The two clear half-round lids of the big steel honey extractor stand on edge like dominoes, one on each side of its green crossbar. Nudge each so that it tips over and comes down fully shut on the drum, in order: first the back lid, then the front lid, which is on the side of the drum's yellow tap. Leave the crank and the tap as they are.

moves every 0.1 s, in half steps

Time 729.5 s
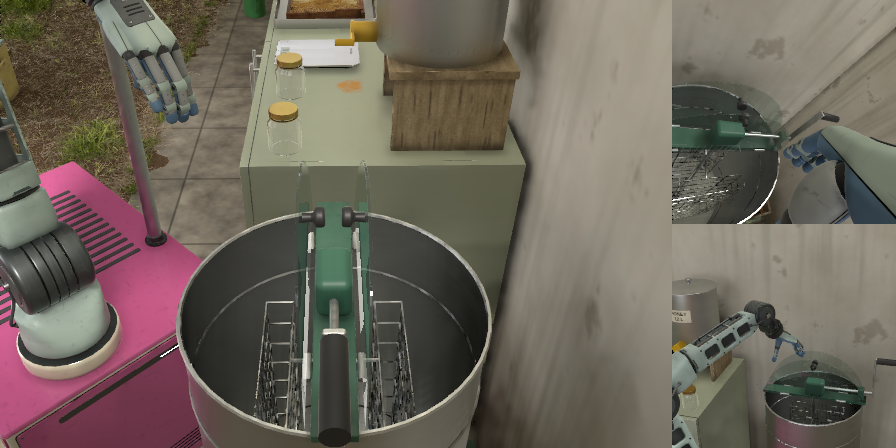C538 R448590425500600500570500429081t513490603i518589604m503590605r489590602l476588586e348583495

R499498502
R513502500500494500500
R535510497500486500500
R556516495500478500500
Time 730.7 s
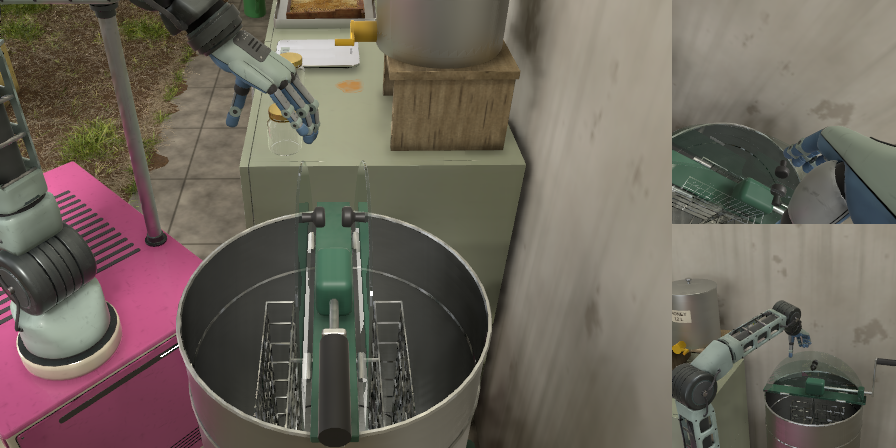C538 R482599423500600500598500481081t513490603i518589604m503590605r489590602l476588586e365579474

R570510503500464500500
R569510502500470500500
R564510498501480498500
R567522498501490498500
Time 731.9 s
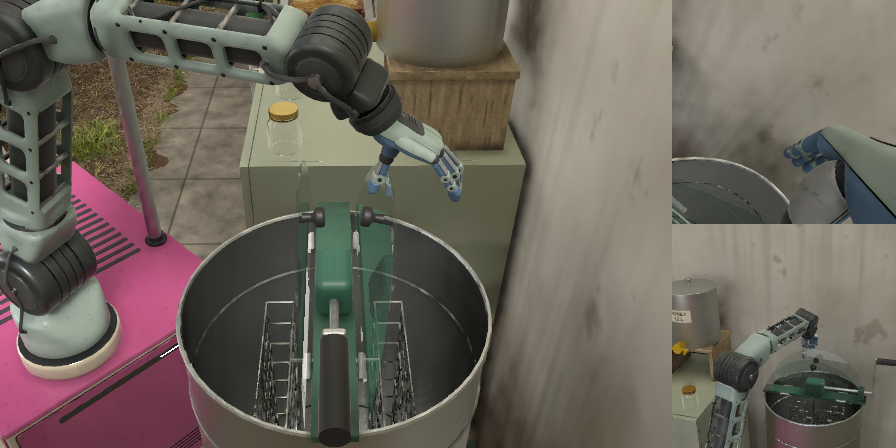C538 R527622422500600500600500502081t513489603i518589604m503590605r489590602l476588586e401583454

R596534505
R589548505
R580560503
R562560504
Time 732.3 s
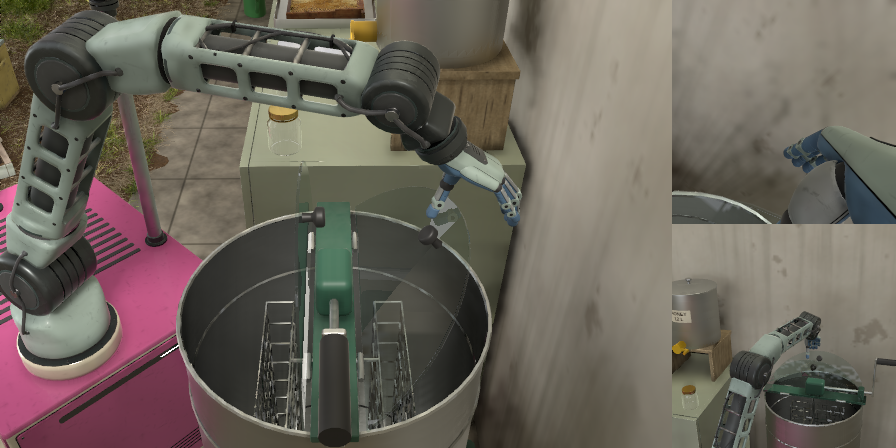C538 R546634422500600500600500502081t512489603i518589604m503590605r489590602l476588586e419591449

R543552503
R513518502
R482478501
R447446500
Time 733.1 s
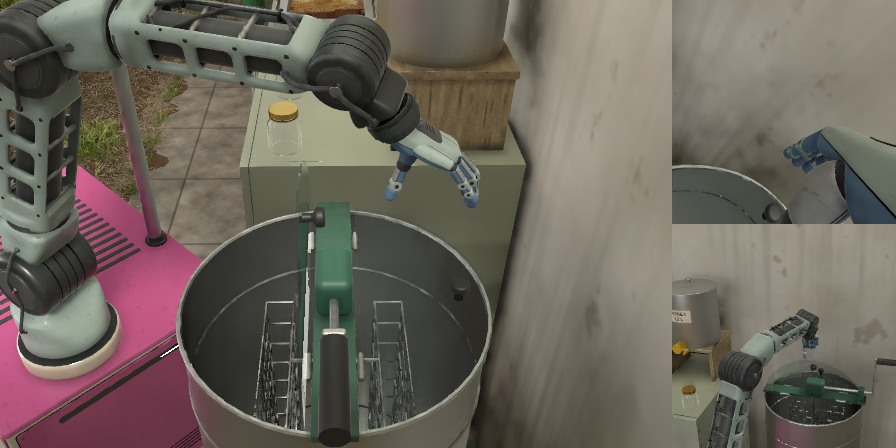C538 R527623422500600500600500502081t513489603i518589604m503590605r489590602l476588586e405585452

R388472498
R387484497
R388492498
R388502498
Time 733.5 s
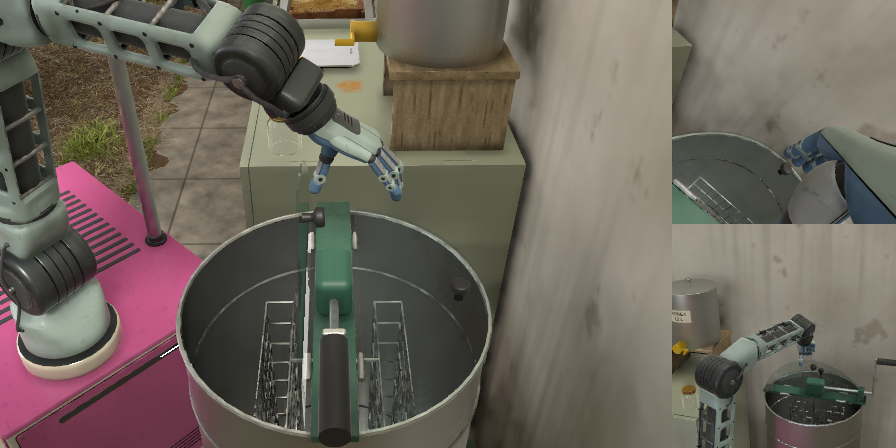C538 R503621422500600500600500502081t513490603i518589604m503590605r489590602l476588586e385579462

R391514498
R394530497
R402546501
R410560499
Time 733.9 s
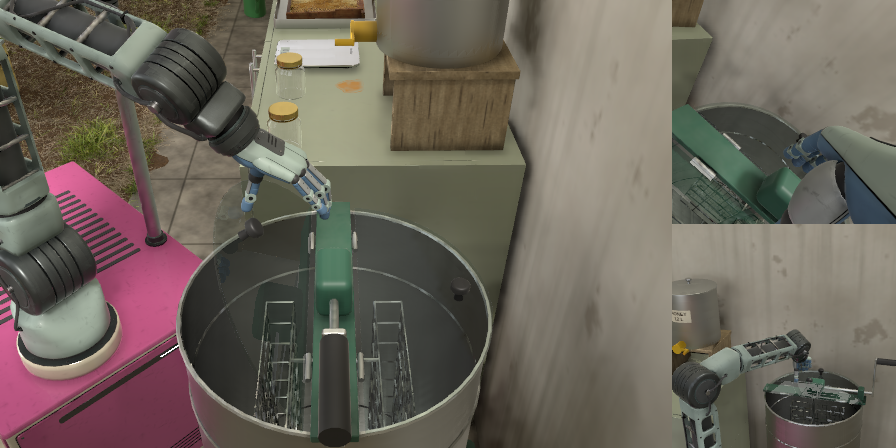C538 R480629421500600500600500502081t513490603i518589604m503590605r489590602l476588586e368578472

R416572499
R424560498
R431536498
R434498500
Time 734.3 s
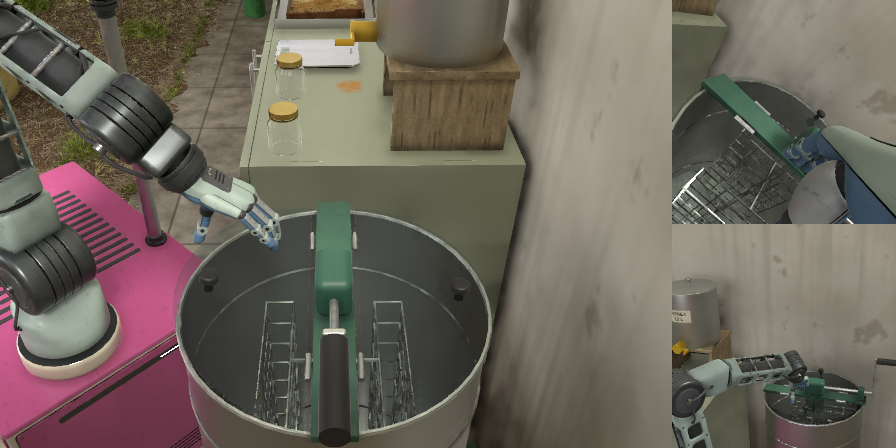C538 R464640421500600500600500502081t513490603i518589604m503590605r489590602l476588586e357580479

R436458499
R441426498
R452404501
R463406502
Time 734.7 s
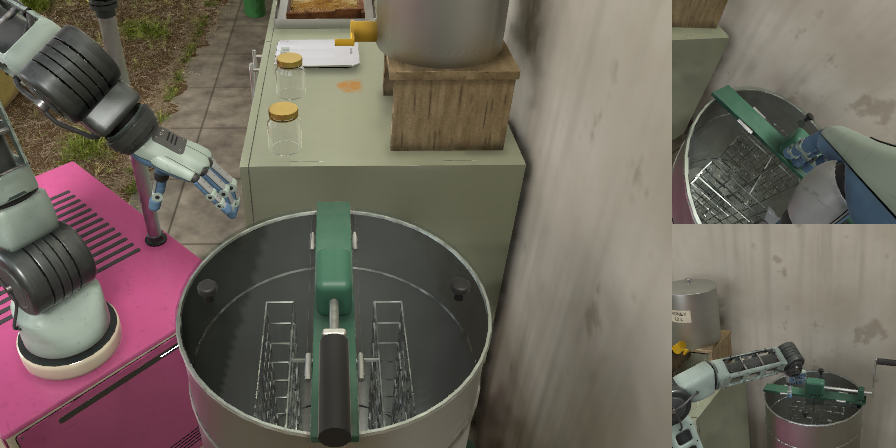C538 R452624420500600500600500502081t513490603i518589604m503590605r489590602l476588586e349582486

R476424502
R487452500
R494478501
hold
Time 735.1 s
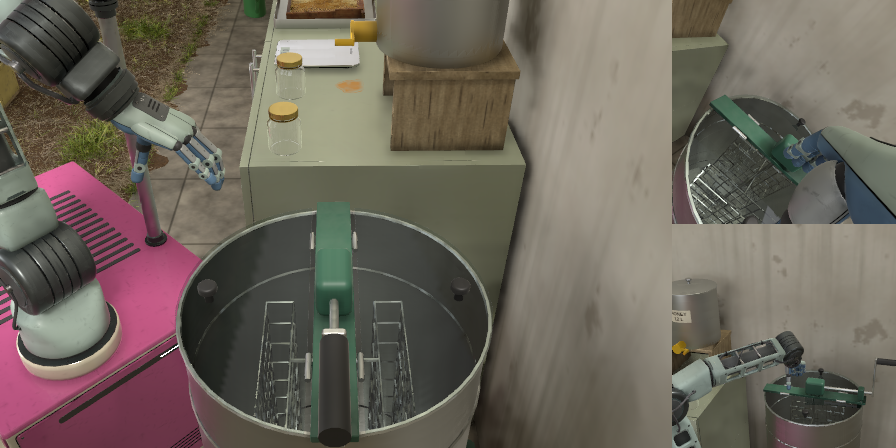C538 R450615420500600500600500502081t513490603i518589604m503590605r489590602l476588586e348582487

hold
hold
hold
R500498503
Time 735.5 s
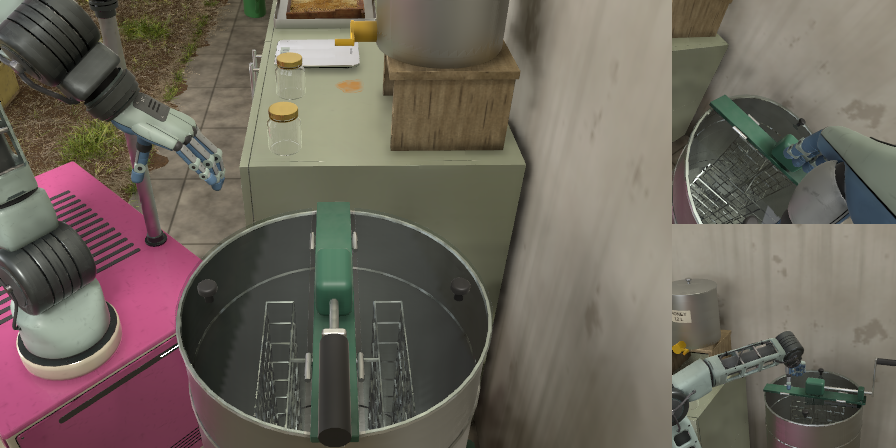C538 R450615420500600500600500502081t513490603i518589604m503590605r489590602l476588586e348582487

hold
hold
hold
hold
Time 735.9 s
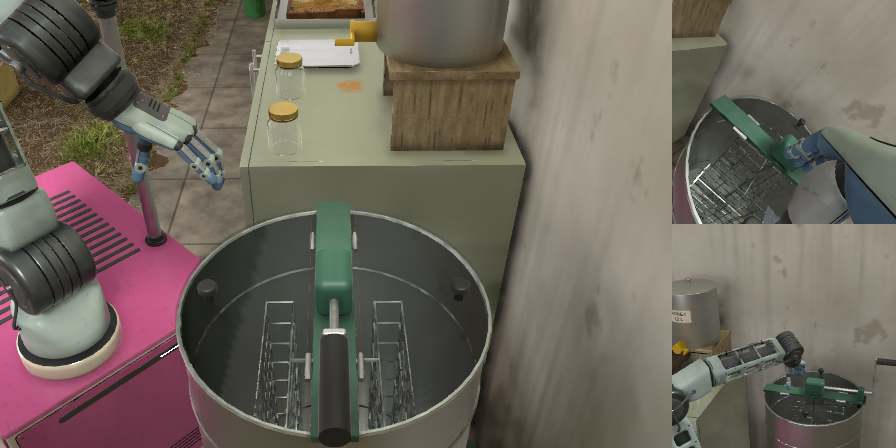C538 R450615421500600500600500502081t513490603i518589604m503590605r489590602l476588586e348582487

done
